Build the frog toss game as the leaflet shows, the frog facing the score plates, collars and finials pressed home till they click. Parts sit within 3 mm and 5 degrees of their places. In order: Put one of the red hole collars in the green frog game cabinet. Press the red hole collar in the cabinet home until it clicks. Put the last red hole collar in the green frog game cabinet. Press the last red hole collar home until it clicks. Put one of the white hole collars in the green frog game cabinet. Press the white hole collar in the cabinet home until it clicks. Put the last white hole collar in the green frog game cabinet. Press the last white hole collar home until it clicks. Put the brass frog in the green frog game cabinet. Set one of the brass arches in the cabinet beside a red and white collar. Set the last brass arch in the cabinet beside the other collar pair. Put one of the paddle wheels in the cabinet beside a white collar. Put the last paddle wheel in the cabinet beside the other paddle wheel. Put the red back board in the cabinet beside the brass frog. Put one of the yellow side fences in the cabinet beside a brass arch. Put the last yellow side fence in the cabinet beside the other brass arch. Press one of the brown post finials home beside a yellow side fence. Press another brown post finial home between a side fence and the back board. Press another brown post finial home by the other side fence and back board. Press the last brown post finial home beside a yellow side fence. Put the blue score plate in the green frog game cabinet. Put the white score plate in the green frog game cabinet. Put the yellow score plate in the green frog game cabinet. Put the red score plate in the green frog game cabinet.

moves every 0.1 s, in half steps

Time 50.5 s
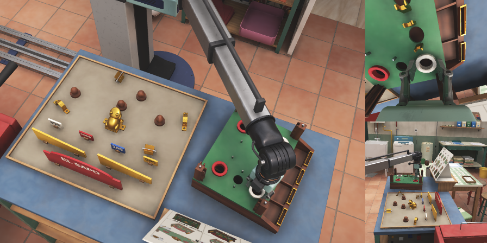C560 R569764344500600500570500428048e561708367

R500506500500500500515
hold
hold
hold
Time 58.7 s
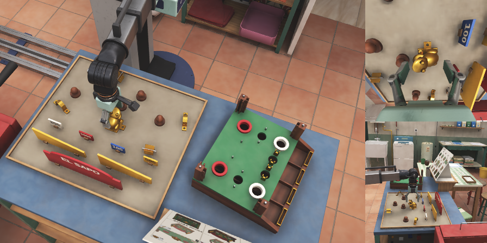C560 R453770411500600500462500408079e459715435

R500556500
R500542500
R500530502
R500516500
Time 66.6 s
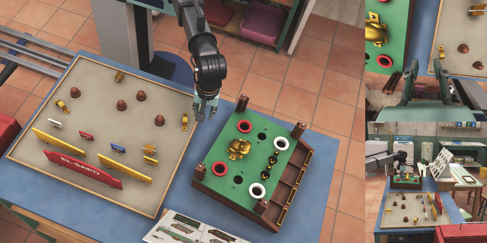C560 R527752405500600500402500519036e524698427

R419570569500474500500
R440564553500480500500
R463552533500488500500
R478544518
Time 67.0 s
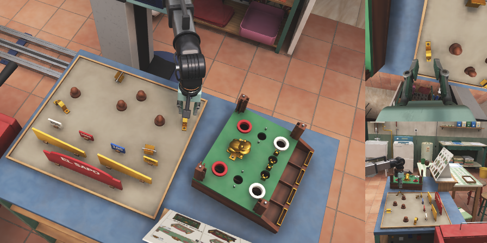C560 R516763413501600500400501508036e513708438

R488532508500496502500
R495524505
R500514502
R500506500
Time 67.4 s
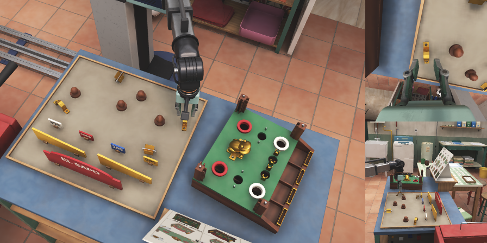C560 R515767414500600500400500507036e512712439

hold
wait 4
R498518500
R498536500500502500500
R498544500
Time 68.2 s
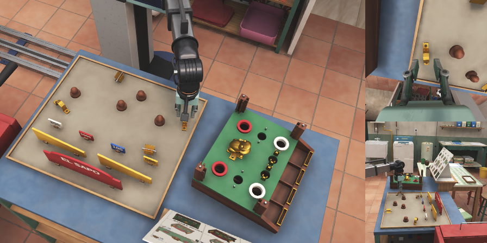C560 R515769414500600500400500507036e512714439

R500542500
R500532500
R500524500
R500514500
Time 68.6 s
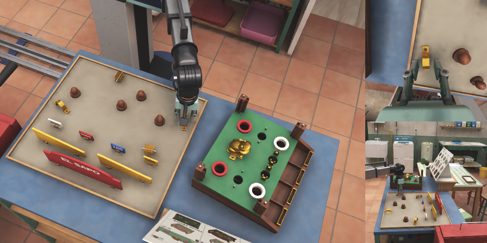C560 R515776414500600500400500508036e512720439

hold
hold
R500500500500500500471
hold
hold
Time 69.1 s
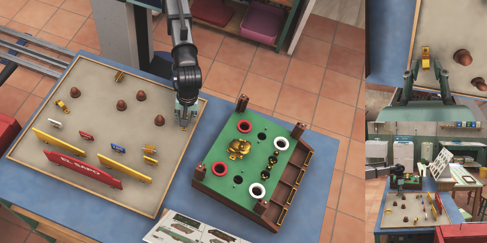C560 R515777414500600500400500508036e512720439

hold
hold
hold
hold
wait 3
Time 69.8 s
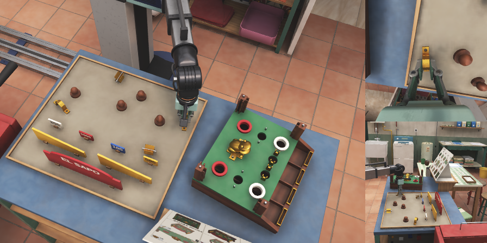C560 R515777414500600500400500508015e512720439

R500476500
R504448499
R518408493500504500500
R535382487500508500500
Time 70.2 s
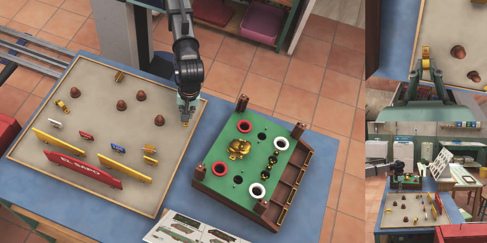C560 R517766413500600500400500509015e513714439

R562370478500514500500
R588374469502518498500
R612388461502522498500
R625402456500526500500
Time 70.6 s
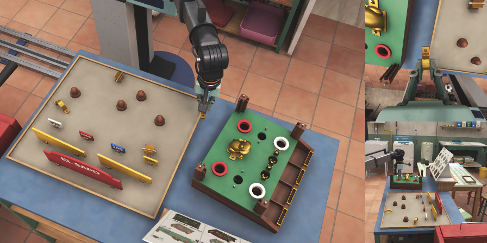C560 R532745408500600500402500520015e525695433

R636418452500528500500
R643432449500530500500
R647454446500530498500
R649478446500530498500
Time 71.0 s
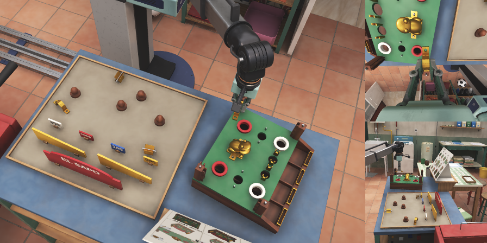C560 R558733399500600500407500538015e547683423

R638524452500528498500
R618566458500524500500
R579588473500516500500
R546590485498510498500
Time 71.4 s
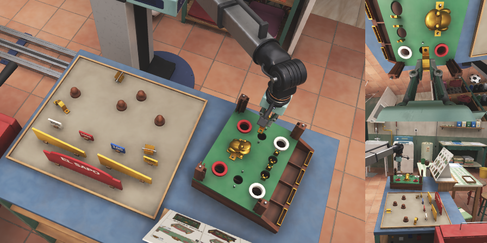C560 R577744392499600501413499550015e567690415

R518572493
R506554499
R502536500500500500500
R500524500
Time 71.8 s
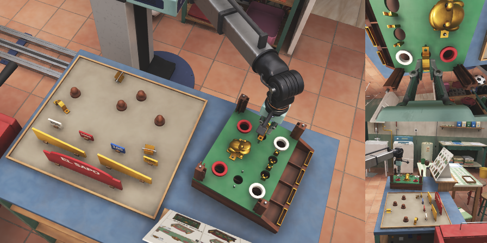C560 R579753392500600500414500551015e568699415

hold
R500506500
hold
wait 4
R500502500
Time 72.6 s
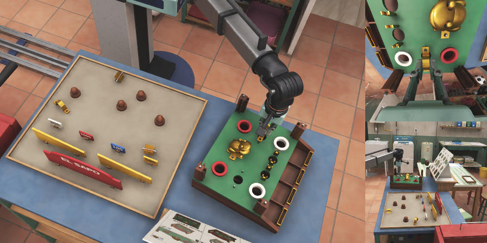C560 R579755392500600500414500551015e568701414

R500506500
R500510500
R500512500
R500512500
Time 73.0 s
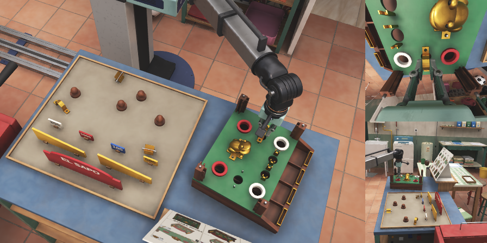C560 R579757392500600500414500551015e568702414

R500512500
R500514500
R500514500
R500514500
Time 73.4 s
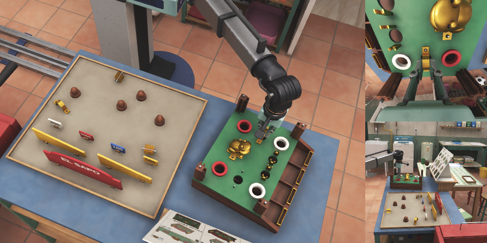C560 R579759392500600500414500551015e568704415

R500512500
R500510500
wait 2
R500504500
R500502500500500500515
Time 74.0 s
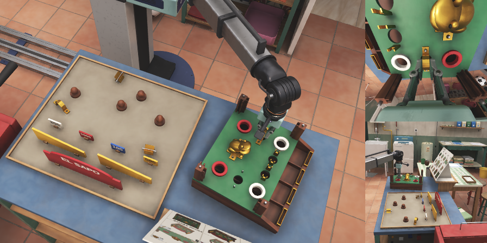C560 R579760392500600500414500551015e568706415

hold
hold
hold
R500496500
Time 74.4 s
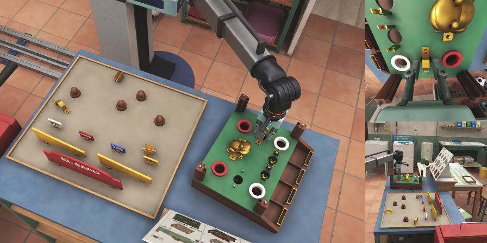C560 R579760392500600500414500551030e568706415

R500476500
R494452501500498500506
R464430507500492500500
R427420516500484500500
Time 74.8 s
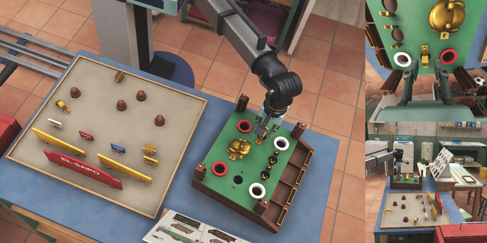C560 R577753392500600500413500549036e567700415

R387434524502474500500
R360456529500468500500
R347482533500464500500
R342496534500464500500
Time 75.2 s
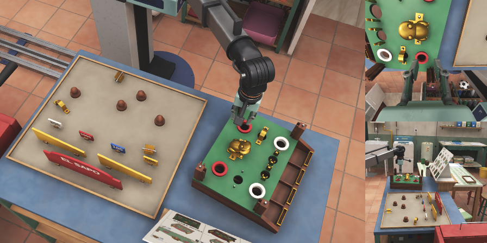C560 R554744397500600500406500533036e546692420

R342506534502464500500
R342512534502464500500
R342516534500464502500
R342518534500464502500
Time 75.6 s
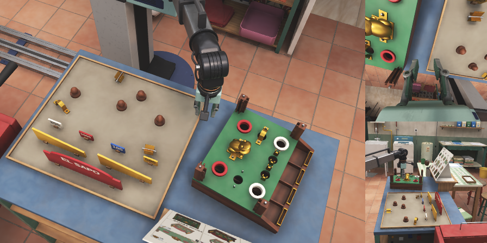C560 R526746402501600500401501511036e521694426

R342522534500464502500
R342524534500464502500
R342526534500464502500
R344526534500464502500
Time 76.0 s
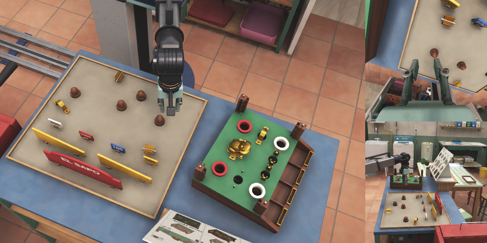C560 R498750408500600500401500489036e497697433

R345528532500464500500
R345528532500464500500
R343528532500464502500
R342528534500464502500
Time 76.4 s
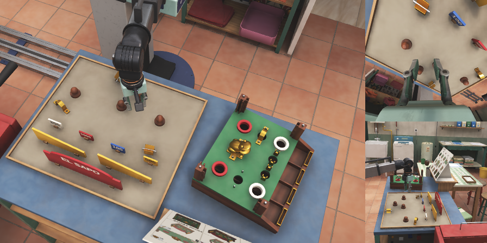C560 R474754413501600500405501470036e474702438

R344528534500464502500
R344528534500464502500
R345528532502464502500
R345530532502464502500
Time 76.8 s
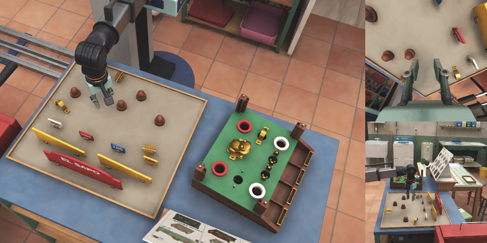C560 R446759419501600500413500450036e450706443

R347528533500464502500
R353526532500466502500
R372522528500470500500
R398520520500476500500
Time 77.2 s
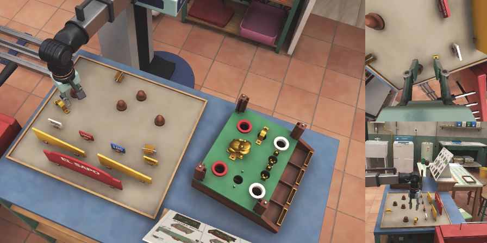C560 R416765425501600500428500431036e428710447

R428514514500484502500
R451508511500490502500
R468506508502492502500
R476504506
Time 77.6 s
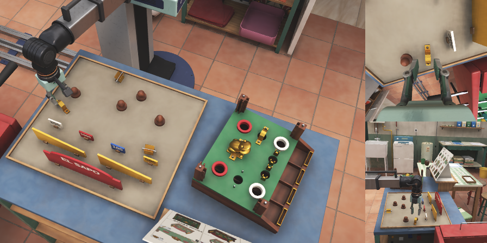C560 R406767427500600500434500425036e418712448

hold
hold
hold
hold
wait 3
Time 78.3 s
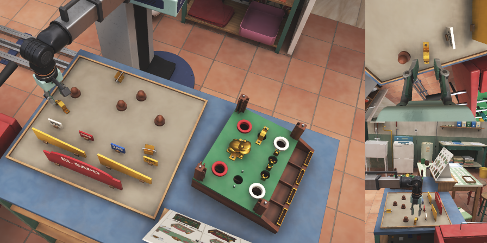C560 R404767427500600500435500424036e417712448

R500518500
R500536498
R500546498
R500542500
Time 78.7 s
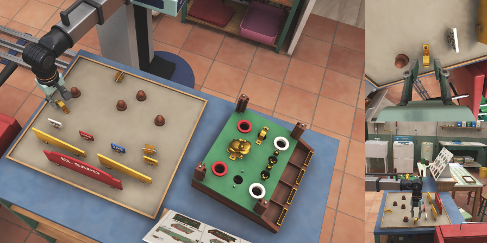C560 R404773427500600501435500424036e417716448

R500532500
R500524500
hold
hold
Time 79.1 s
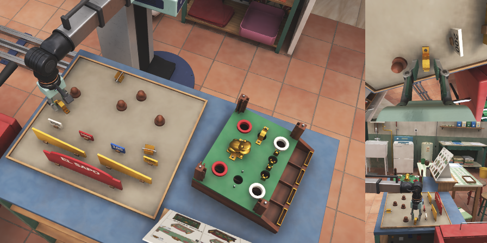C560 R404777427500600500435500424036e417720448

hold
R500500500498500500470
hold
hold
hold
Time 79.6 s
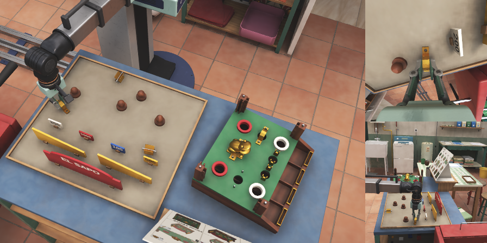C560 R404777427500600500435500424015e417720448

hold
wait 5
R505480497500502500500
R516460493500504500500
R545440476500514500500
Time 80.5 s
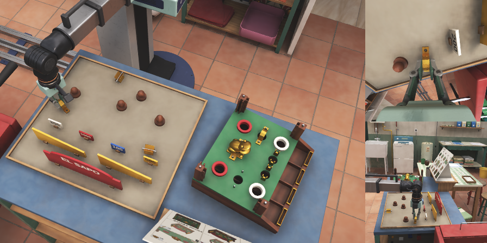C560 R405774426500600500434500425015e418718448

R577434460502524500500
R605434445502532500500
R620440438500536500500
R627444436498540500500
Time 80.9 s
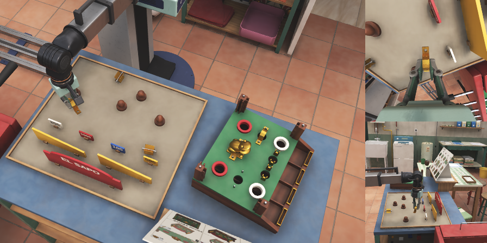C560 R421762418499600500422500438015e432708441

R631450434498540498500
R632452432500542498500
R632456432500542498500
R632458430500542500500
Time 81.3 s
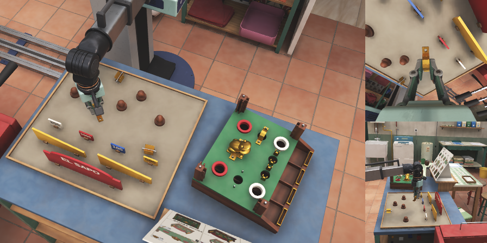C560 R445754407500600500409500459015e452700430

R634458431500540500500
R634460431500540498500
R634462431498542498500
R634462433498542498500
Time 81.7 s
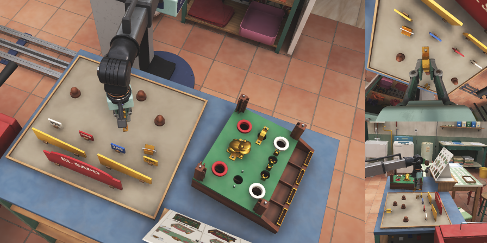C560 R469747394500600500401500483015e472694419

R634462433498542500500
R634464431500542500500
R634464431500542500500
R634464431500542498500
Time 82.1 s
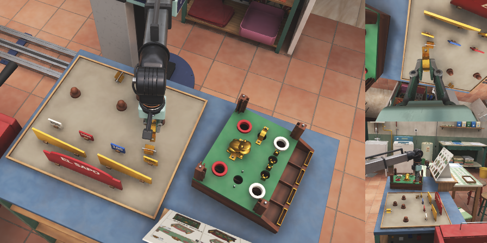C560 R493740383499600500400499509015e493688407

R634464431500542498500
R634468431500542498500
R632472430500540500500
R620478438498536500500
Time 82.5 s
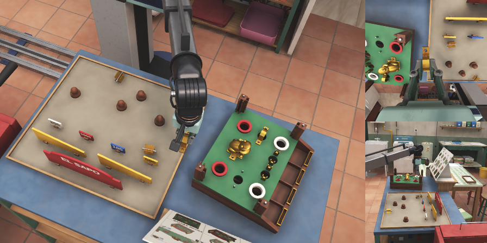C560 R516734371500600501406499534015e514683394

R604484447498532500500
R577494462498524498500
R555502472500518498500
R529506485
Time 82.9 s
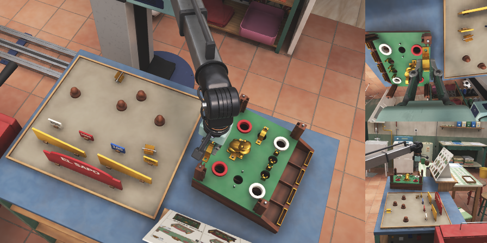C560 R532732363500600500413500549015e528681387

hold
hold
hold
hold
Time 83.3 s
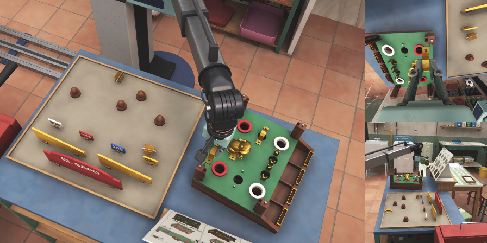C560 R534733362500600500414500551015e529681386

B504500500
B517500500
B533500500
B544500500
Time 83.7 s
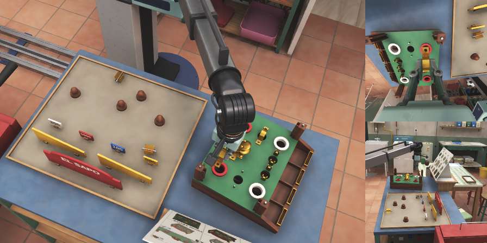C560 R543733359501600500414500551015e535681383

B546500500
B539500500
B524500500
hold
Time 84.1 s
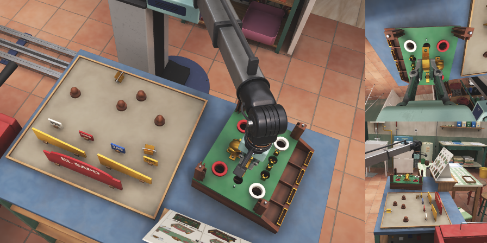C560 R557733353500600501414500551015e551681377

hold
hold
hold
hold
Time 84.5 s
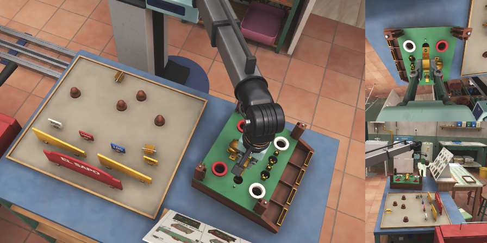C560 R555733353500600500414500551015e551681377

hold
R500518500
R500540500
R500564498
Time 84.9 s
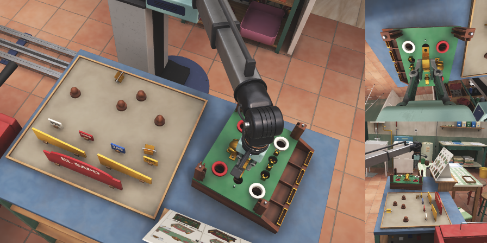C560 R555736353500600500414500551015e551684377

R500578498
R502576498
R502564500
R502548500
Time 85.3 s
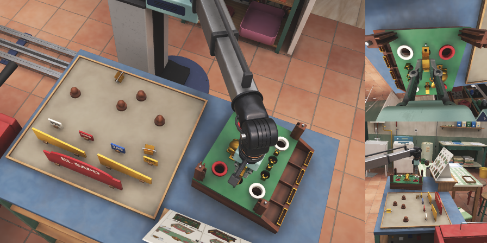C560 R556750353500600500414500551015e551696377

R500536500
R500526500
R500518500
hold
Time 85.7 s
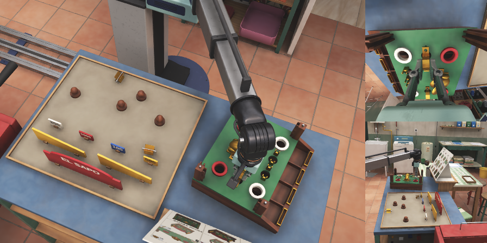C560 R556754353500600500414500551015e551700377

hold
R500500500
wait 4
R500502500
R498506500
R498510500
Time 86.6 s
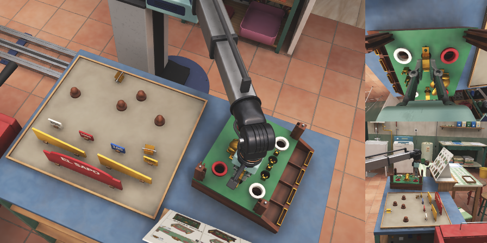C560 R556755353500600500414500551015e551701377

R498512500
R500514500
R500514500
R500514500
